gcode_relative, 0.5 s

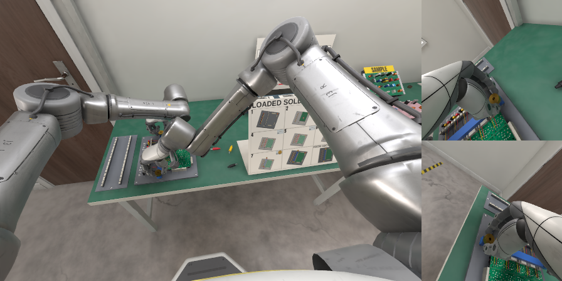R 487 143 45, 0 0 -100, 18 98 0, 20, tips 16 32 134, 26 68 135, 7 68 135, -11 43 71. L 706 145 44, 1 0 -100, -17 -99 0, 20, tips 15 -31 134, 26 -67 136, 7 -67 135, -11 -44 71. Base. Camera 135 -11 598, 65 -10 -75, -15 -99 0

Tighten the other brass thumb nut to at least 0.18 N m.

T1 G91 G1 X1.3 Y4.3 Z0.3 A0.0 B0.1 C-4.9 S1.7
T1 M100 (thumb) 3.4 27.0 -14.3
T1 M100 (index) -2.8 -14.8 -5.9
T1 M100 (middle) -0.7 -12.9 -6.9
T1 M100 (ring) 0.0 0.0 -4.8
T2 G91 G1 X1.2 Y4.1 Z0.6 A0.0 B0.1 C-5.4 S1.1
T2 M100 (thumb) 3.5 -27.0 -15.4
T2 M100 (index) -2.0 15.2 -6.2
T2 M100 (middle) -0.7 13.7 -7.0
T2 M100 (ring) 0.0 -0.1 -5.1
M100 (base) 0.0 -0.1 0.0
